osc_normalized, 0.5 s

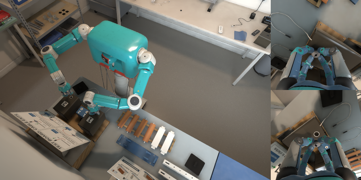R 467 -163 231, 0 0 -100, -18 98 0, 18, tips 0 -15 122, 16 0 122, 0 16 122, -16 0 122. L 466 90 178, -1 1 -100, 28 96 0, 19, tips 0 15 122, 16 0 122, 0 -17 122, -18 0 122. Base. Camera 772 596 1337, -46 -26 -85, -51 86 2

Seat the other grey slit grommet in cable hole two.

[0.000, 0.000, 0.000, 0.000, 0.000, 0.000, 0.95, 0.000, 0.000, 0.000, 0.000, -0.006, 0.004, 0.000, 0.000, 0.000, 0.000, 0.000, 0.000, 0.004, 0.005, 0.013, 0.000, 0.000, 0.000, 0.64, 0.000, 0.044, 0.015, 0.032, -0.009, 0.007, -0.003, -0.046, 0.017, -0.047, -0.009, 0.013, 0.000, 0.000, 0.000]
